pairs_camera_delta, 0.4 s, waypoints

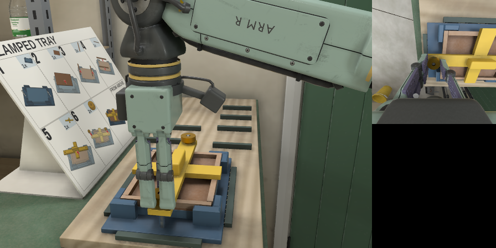R -34 86 473, 2 94 33, 16 -33 93, 27. Base. Camera 326, -2 -94 -33

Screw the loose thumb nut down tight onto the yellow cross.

position x=+0 y=+0 z=-1 rotation rx=+0.0 ry=+1.2 rz=+0.6 grip=-6 | base forward=+0 left=+0 turn_left=+0.0
